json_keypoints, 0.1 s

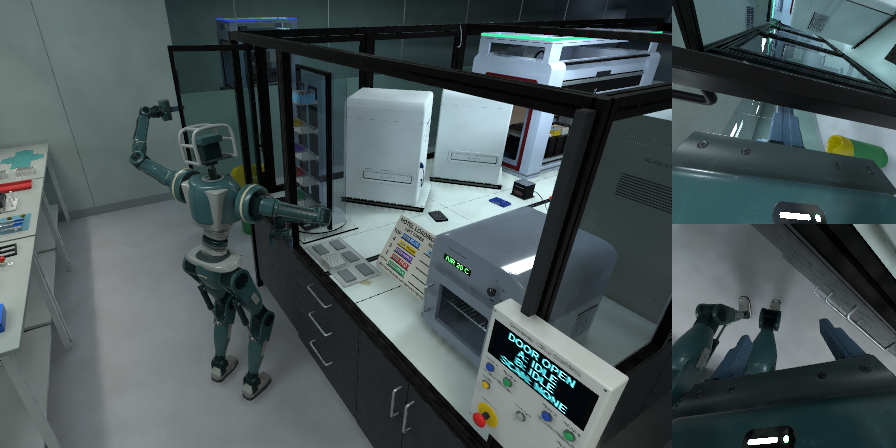R 252 -200 71, -1 1 -100, 31 -95 -1, 94. L 420 587 712, 94 -35 0, 0 0 -100, 0. Base. Camera -1261 -1384 1254, 77 43 -48, 49 -87 0
{"right": {"points": [253.0, -200.7, 191.3, 234.4, -145.8, 71.7, 269.8, -254.4, 70.9]}, "left": {"points": [307.8, 628.4, 711.3, 420.4, 586.9, 701.5, 420.3, 586.9, 721.5]}, "base": [0.0, 0.0, 0.000]}

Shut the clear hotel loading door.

{"right": {"points": [252.7, -200.8, 191.1, 234.2, -145.8, 71.5, 269.5, -254.4, 70.7]}, "left": {"points": [299.6, 621.0, 711.3, 411.7, 578.0, 701.4, 411.6, 578.0, 721.7]}, "base": [-0.1, 0.2, 0.000]}
